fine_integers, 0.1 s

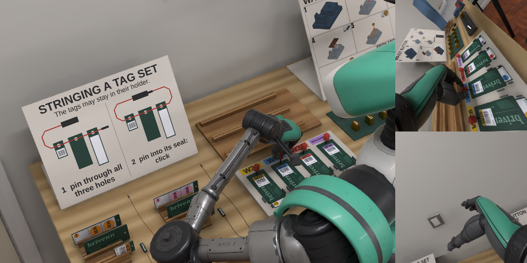R 457 -237 1324, 80 49 -34, 59 -75 31, 96, tips 15 -12 123, 21 106 124, 4 106 125, -13 107 122, -28 104 102. L 376 -81 908, 28 -4 -96, 13 99 0, 2, tips 15 -35 124, 15 -61 125, 6 -45 63, -10 -42 56, -22 -42 51. Camera -266 766 1995, 54 -49 -69, -71 -70 -7
45708,-23667,132420,-22410,-10627,-17273,9600,1494,-1202,12307,2111,10564,12424,395,10632,12533,-1255,10667,12163,-2813,10435,10223,37594,-8070,90811,1838,28521,-332,237,1483,-3539,12428,1548,-6072,12523,642,-4478,6288,-1048,-4217,5603,-2196,-4188,5070

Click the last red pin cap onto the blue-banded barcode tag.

45721,-23665,132414,-22411,-10635,-17277,9600,1492,-1200,12307,2112,10562,12425,393,10631,12533,-1256,10666,12164,-2814,10435,10224,37514,-8049,90478,1838,28523,-327,8,1583,-4939,11928,1848,-4572,12024,637,-4479,6277,-1070,-4238,5592,-2122,-4109,5108
